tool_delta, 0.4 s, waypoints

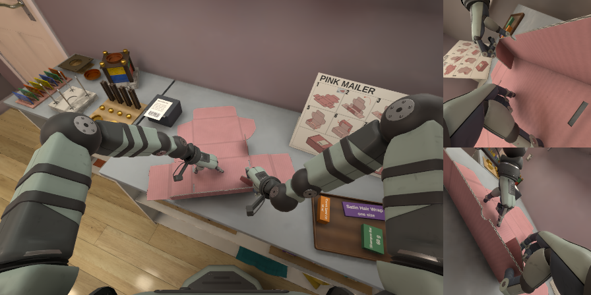R 102 654 316, -6 98 16, -33 -17 93, 24, tips 13 13 90, 14 62 92, 5 37 62, -9 34 55. L -48 701 388, -2 99 12, -100 -1 -4, 61, tips 13 11 102, 13 -90 103, 5 -36 62, -8 -34 55. Base. Head 0 54. Camera 711, 0 81 58, 100 0 0

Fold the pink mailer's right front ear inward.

R511497503500500502497t500500500i501492500m500500500r500500500 L511503518499502504485t496493501i511502500m500500500r500500500 B500500500
